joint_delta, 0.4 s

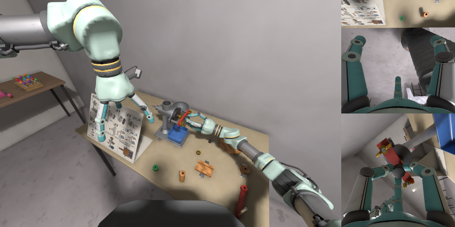R joints 42 33 -51 70 -39 41 -52, 648 -96 970, 50 86 1, -76 45 -47, 24, tips 0 -19 146, 18 10 145, -18 10 146. L joints 123 37 -97 114 -97 112 -50, 398 146 1200, 0 0 -100, 0 -100 0, 142, tips 0 82 147, 71 -41 147, -71 -41 147. Torso joints 423. Base. Camera 112 0 1468, 76 1 -65, 1 -100 0

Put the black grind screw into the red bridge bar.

R530516434499594486782485t500520490i472484481m525485484 L500500500500500500500500 B500500500
